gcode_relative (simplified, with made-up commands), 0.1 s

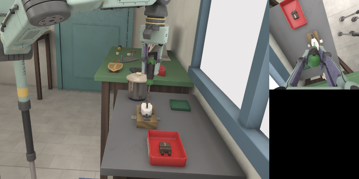R 685 144 914, 0 0 -100, -100 4 0, 28. Base. Camera 879 -623 1123, -29 89 -35, 94 33 6

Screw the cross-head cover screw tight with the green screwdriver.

G91 G1 X0.1 Y0.0 Z2.5 A0.0 B-0.1 C0.6 S18.4
